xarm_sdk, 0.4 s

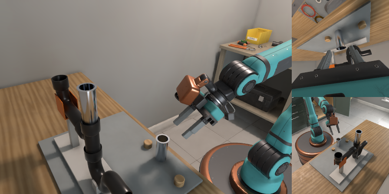R 478 -293 127, 54 -46 -70, 65 76 0, 57. Camera 985 -118 529, -74 -46 -50, -55 84 4
arm.set_servo_cartesian([478.3, -293.3, 126.5, -180.0, 45.5, 139.5])
arm.set_gripper_position(440)

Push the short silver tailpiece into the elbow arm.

arm.set_servo_cartesian([480.3, -295.7, 120.7, -179.9, 45.5, 139.6])
